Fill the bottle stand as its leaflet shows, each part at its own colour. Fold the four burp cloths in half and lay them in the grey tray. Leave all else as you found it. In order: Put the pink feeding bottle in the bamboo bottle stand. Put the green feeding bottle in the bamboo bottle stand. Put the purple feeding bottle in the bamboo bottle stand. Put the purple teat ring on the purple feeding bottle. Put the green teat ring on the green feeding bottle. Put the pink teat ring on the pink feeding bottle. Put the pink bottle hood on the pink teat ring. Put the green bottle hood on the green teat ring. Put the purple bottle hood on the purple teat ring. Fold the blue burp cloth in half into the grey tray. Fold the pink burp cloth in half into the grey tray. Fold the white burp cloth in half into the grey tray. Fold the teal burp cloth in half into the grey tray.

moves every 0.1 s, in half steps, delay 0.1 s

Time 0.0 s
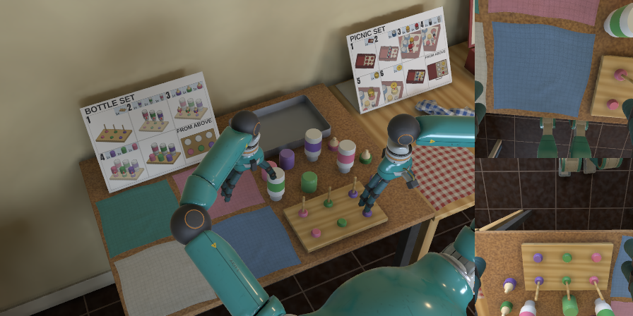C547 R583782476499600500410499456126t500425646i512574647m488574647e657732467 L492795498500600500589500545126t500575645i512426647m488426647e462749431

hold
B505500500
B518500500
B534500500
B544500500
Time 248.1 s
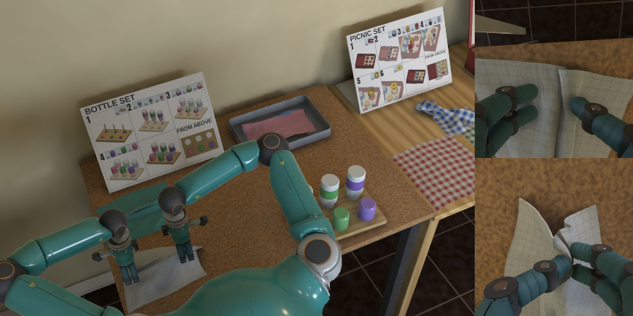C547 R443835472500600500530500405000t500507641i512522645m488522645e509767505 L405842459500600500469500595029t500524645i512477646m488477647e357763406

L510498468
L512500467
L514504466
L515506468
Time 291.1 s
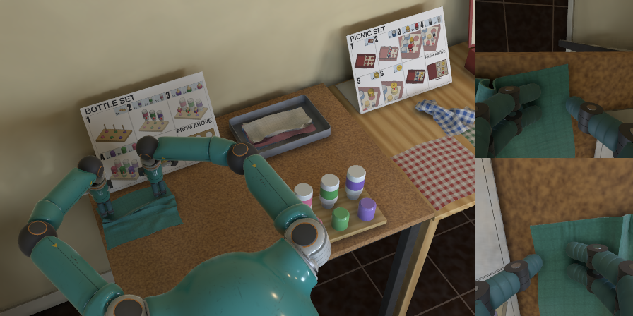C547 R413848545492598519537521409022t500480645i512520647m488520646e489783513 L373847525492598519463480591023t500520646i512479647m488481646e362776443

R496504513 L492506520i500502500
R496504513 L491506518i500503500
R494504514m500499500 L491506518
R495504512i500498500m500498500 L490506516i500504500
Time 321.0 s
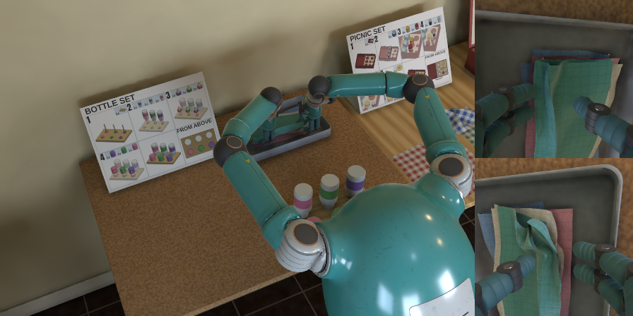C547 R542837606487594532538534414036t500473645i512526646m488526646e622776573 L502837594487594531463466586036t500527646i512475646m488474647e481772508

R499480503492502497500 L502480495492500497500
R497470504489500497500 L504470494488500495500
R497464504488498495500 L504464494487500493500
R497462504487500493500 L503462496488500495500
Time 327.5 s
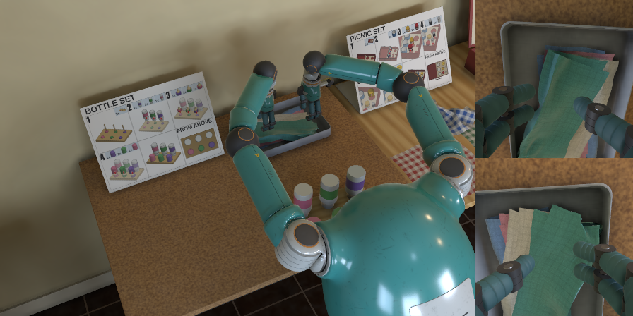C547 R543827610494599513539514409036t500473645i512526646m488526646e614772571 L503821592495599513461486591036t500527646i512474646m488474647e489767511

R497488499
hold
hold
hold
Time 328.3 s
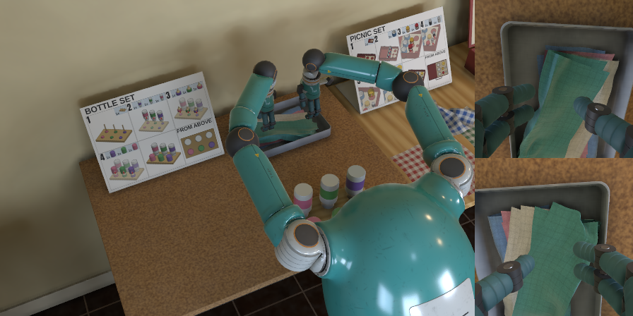C547 R542825609494599513539514409036t500473645i512526646m488526646e613772571 L503821592495599513461486591036t500527646i512474646m488474647e489767511

R504520500
R504522500
R504522500
R503520501499500498500
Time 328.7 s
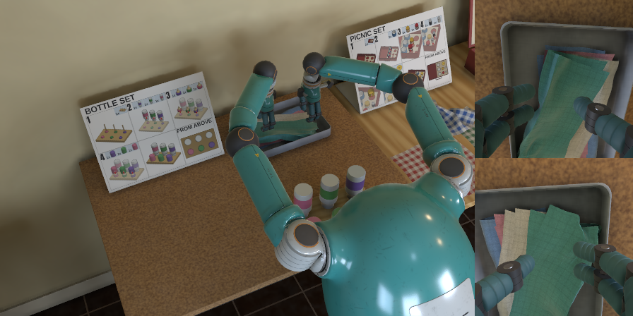C547 R543830609495599512539513409036t500473645i512526646m488526646e614774571 L503821592495599513461486591036t500527646i512474646m488474647e489767511

R503520501
R504522500497500499500
R504522500
R503520501
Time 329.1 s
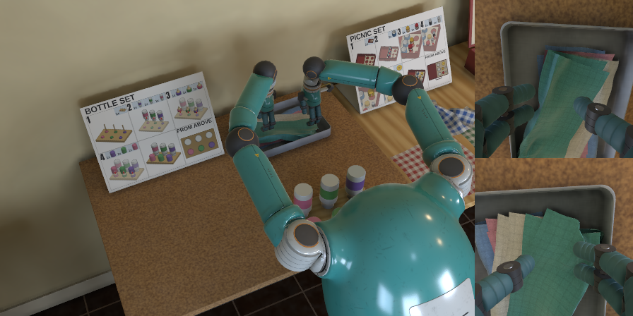C547 R544834609496599511539511409036t500473645i512526646m488526646e614776572 L503821592495599513461486591036t500527646i512474646m488474647e489767511

R503520501
R503522501497500499500
R503522501
R500522500
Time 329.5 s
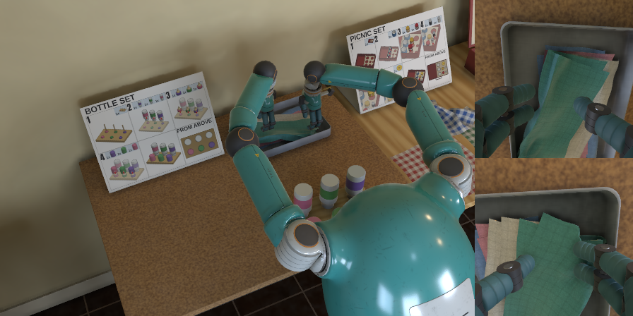C547 R545839610496599509539510409036t500473645i512526646m488526646e614779572 L503821592495599513461486591036t500527646i512474646m488474647e489767511

R500522500
R498522501
R496516506
R494510510
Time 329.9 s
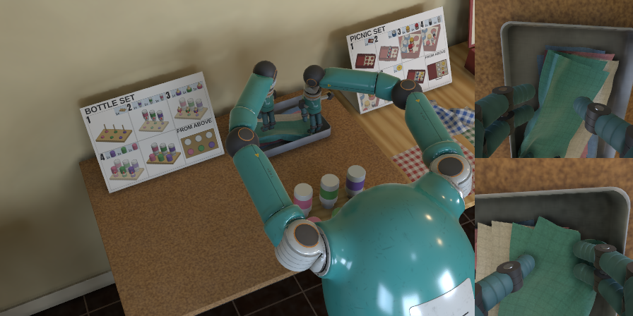C547 R545844610496600509539510409036t500473645i512526646m488526646e614781572 L503821592495599513461486591036t500527646i512474646m488474647e489767511

R491504514
R492500515503500501500
R492498515
R491498514503500501500
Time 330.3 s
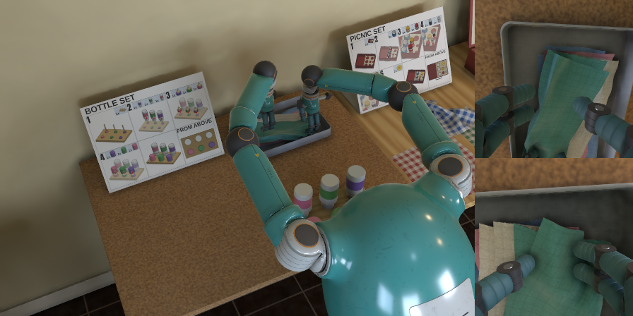C547 R543845613496599510539510409036t500473645i512526646m488526646e611782572 L503821592495599513461486591036t500527646i512474646m488474647e489767511

R490498512
R494498510503500501500
R496500506
R499500503
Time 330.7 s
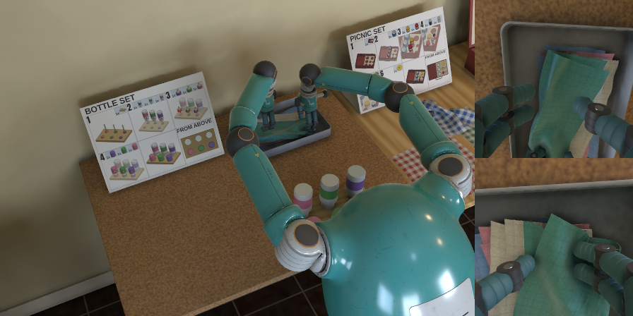C547 R541845615496599511539512409036t500473645i512526646m488527646e608782571 L503821592495599513461486591036t500527646i512474646m488474647e489767511

hold
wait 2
R499500503
R498498505
R497498508
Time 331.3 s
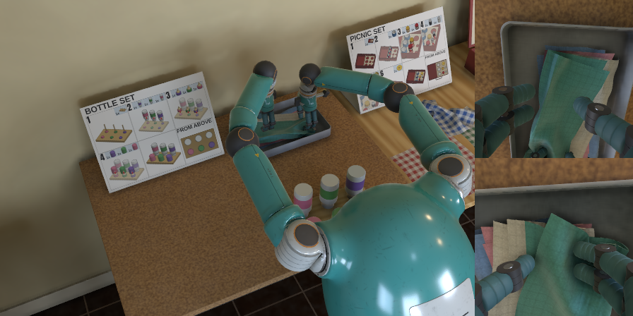C547 R541845616495599512539512409036t500473645i512526646m488527646e608783571 L503821592495599513461486591036t500527646i512474646m488474647e489767511

R497498511
R497498511
R497500511501500502500
R497500511
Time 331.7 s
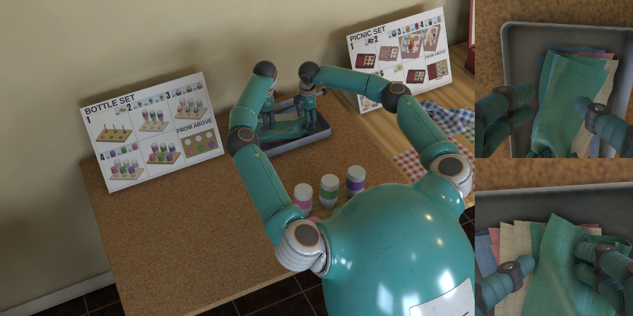C547 R541844618495599512539512409036t500473645i512526646m488527646e606783570 L503821592495599513461486591036t500527646i512474646m488474647e489767511

R497500513503500501500
R497500513
R497502511503500501500
R496502509
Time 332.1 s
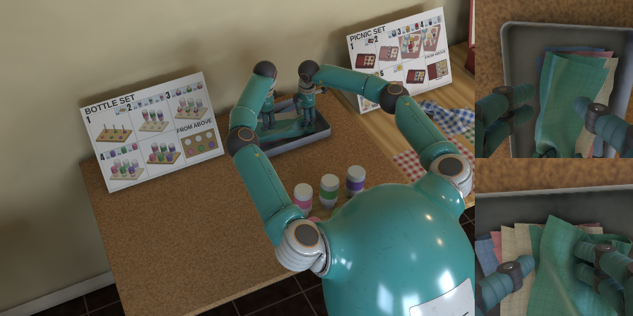C547 R540844620495599513539514409036t500473645i512526646m488527646e604783570 L503821592495599513461486591036t500527646i512474646m488474647e489767511

R497500511
R497500511
R497500508503500501500
hold
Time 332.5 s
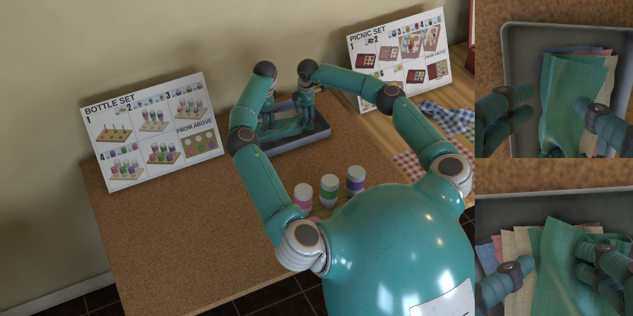C547 R539844623494599514539515409036t500473645i512526646m488527646e602784569 L503821592495599513461486591036t500527646i512474646m488474647e489767511

hold
hold
R498492501
R500480500
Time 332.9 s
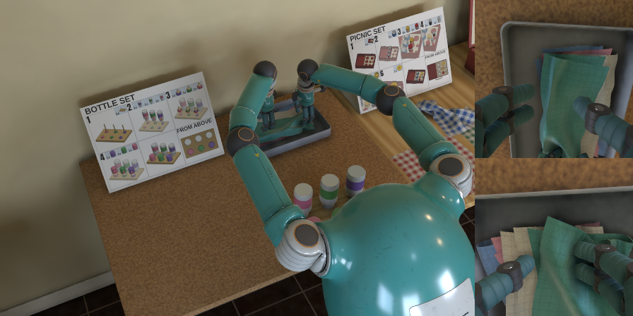C547 R539844623494599515539516409036t500473645i512526646m488527646e602784569 L503821592495599513461486591036t500527646i512474646m488474647e489767511

R502472495
R502468490
R502466483
R505466479
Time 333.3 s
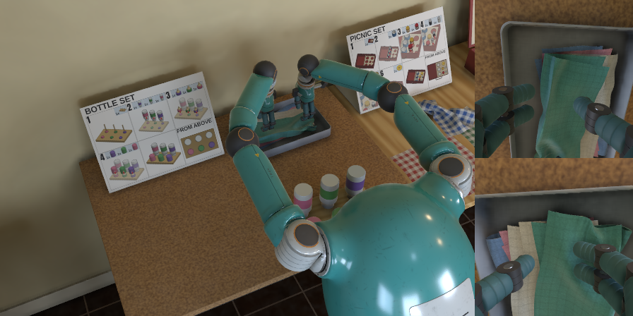C547 R539838622494599515539516409036t500473645i512526646m488526646e603781569 L503821592495599513461486591036t500527646i512474646m488474647e489767511

R505466479
R503466480
R504466478
R504466478497500499500
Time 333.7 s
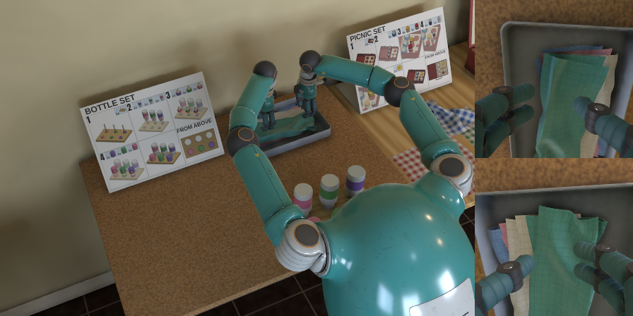C547 R540830617494599515539516409036t500473645i512526646m488526646e608776570 L503821592495599513461486591036t500527646i512474646m488474647e489767511

R503466480
R504468482
R505472484
R503476485
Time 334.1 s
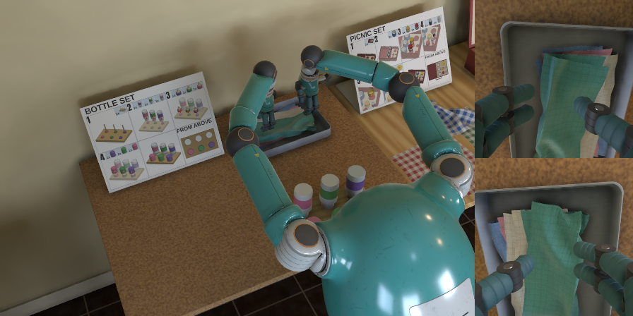C547 R541823613494599514539515409036t500473645i512526646m488526646e610772570 L503821592495599513461486591036t500527646i512474646m488474647e489767511

R503482487497500499500
R502486490
R500492496
R500496500
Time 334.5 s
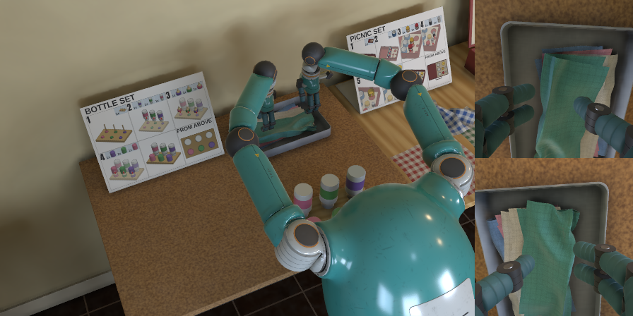C547 R542819610494599513539514409036t500473645i512526646m488526646e612770570 L503821592495599513461486591036t500527646i512474646m488474647e489767511

hold
R500500500
R500498500t500495500i500504500m500504500 L500498500t500504500i500496501m500497500
R504488495t500487500i500513500m500512500 L501486493t500512500i500487501m500488500
R506474490t500479500i500521500m500520500 L502472486t500520499i500479500m500480499
R510462484t500475500i500526500m500525500 L501458479t500525500i500475500m500475500
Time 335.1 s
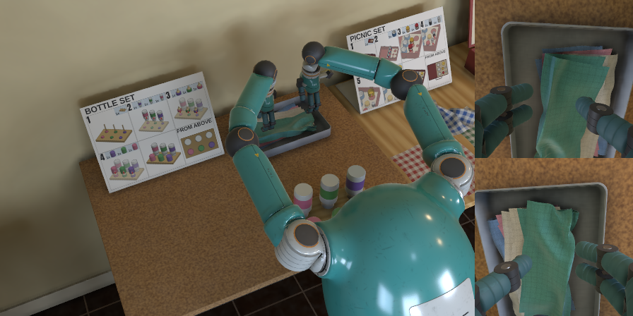C547 R542818610494599513539514409045t500468646i512530647m488530646e612769570 L503820591495599513461486591044t500532646i512470647m488470647e489766511

R512454480t500475500i500527500m500527500 L501452475t500524500i500473500m500473500e486466482
R514448479t500473499i500527499m500525500 L499446471t500527500i500477500m500475500e485462479
R515448477t500480499i500515500m500521499 L500446469i500482500m500480500e485464479
R517452476t500487499i500511499 L500450466i500487499m500487499
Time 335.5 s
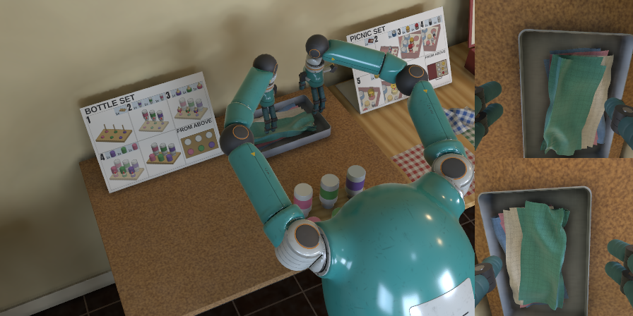C547 R544808606494599513539514409108t500437646i512563647m488562647e615764569 L503810586495599513461486591106t500562646i512439648m488439648e485759507

R517456471t500496500m500505500 L502454465t500506499
R520464465 L505462457t500503499
R524472459 L508468451t500501500
R526478455 L507476444498500501500
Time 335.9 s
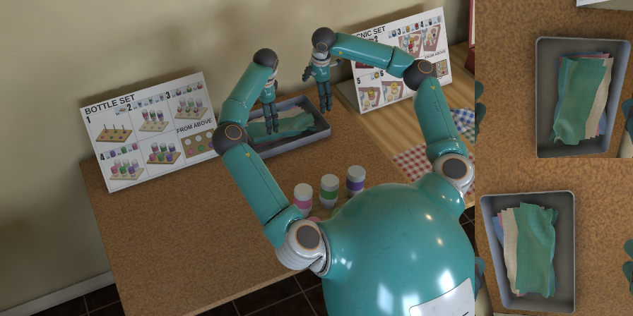C547 R548799599494599513539514409126t500425645i512573646m488574647e620759569 L503800578495599513461486591126t500575645i512426647m488426647e481753501

R527482452 L508480442
R528484450e539482493 L508484442
R528486450 L510484441
R528486450 L509484439
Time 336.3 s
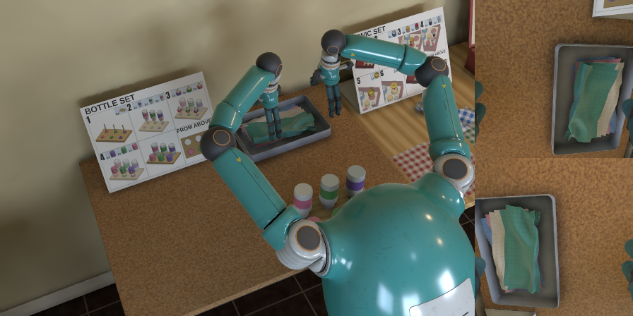C547 R554794589494599513539514409126t500425645i512574646m488574647e628756568 L505795565494599513461486591126t500575646i512426647m488426647e474749493

R528484450500500500500 L509482439
R530486449 L509486439
R528486450 L510484441e483482462
R527486452499500498500 L509484444
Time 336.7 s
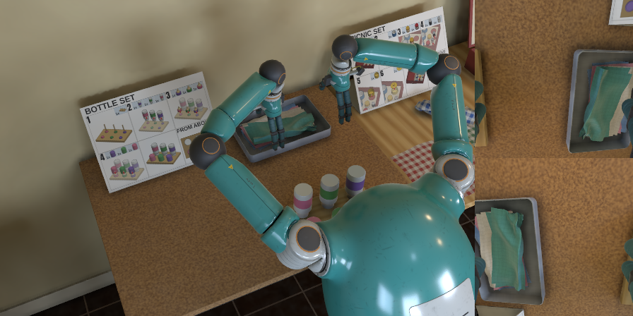C547 R560791577494599513539515409126t500425645i512574646m488574647e636754566 L507792552494599513461486591126t500575646i512426647m488426647e468746484

R526488455 L509484444
R522490459 L508486451
R520490465 L507488456
R517492471 L505492466
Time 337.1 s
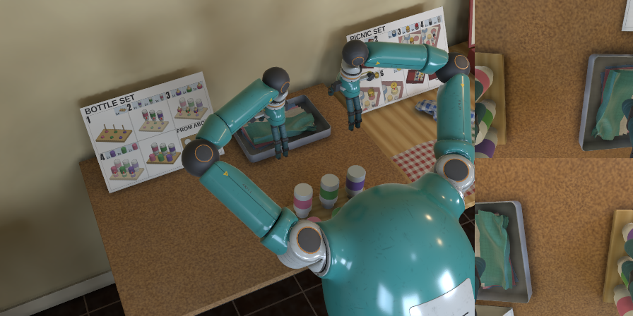C547 R566789567494599513539514409126t500425645i512574646m488574647e640751565 L509788540494599513461486591126t500575646i512426647m488426647e465743477

R513494477 L504494473
R507496487 L502496486
hold
L500500500
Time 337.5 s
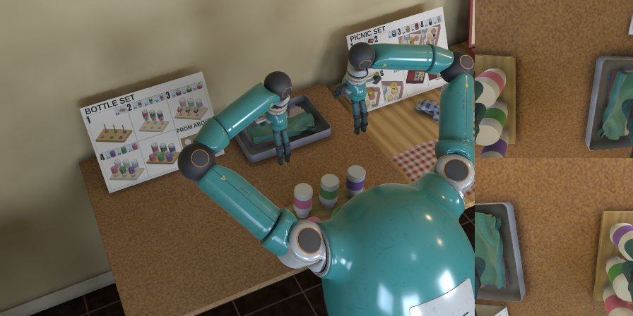C547 R569787562495599513539514409126t500425645i512574646m488574647e643750564 L510787534495599513461486591126t500575646i512426647m488426647e463743473

hold
hold
hold
hold
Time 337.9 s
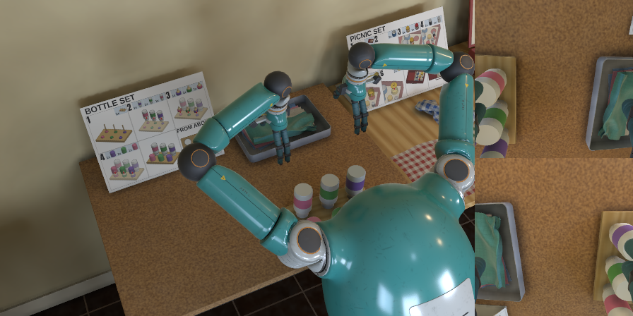C547 R569787562495599513539514409126t500425645i512574646m488574647e643750564 L510787534495599513461486591126t500575646i512426647m488426647e463743473

hold
hold
hold
hold
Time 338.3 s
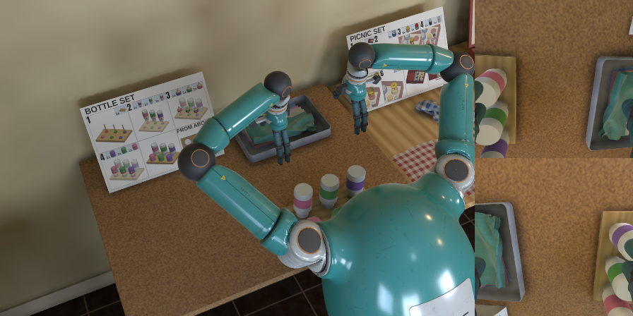C547 R569787562495599513539514409126t500425645i512574646m488574647e643750564 L510787534495599513461486591126t500575646i512426647m488426647e463743473

hold
hold
hold
hold
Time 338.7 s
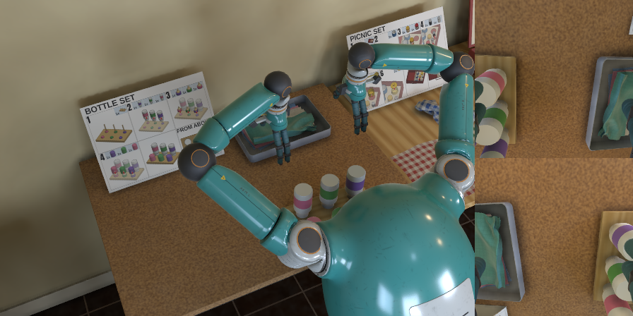C547 R569787562495599513539514409126t500425645i512574646m488574647e643750564 L510787534495599513461486591126t500575646i512426647m488426647e463743473

done
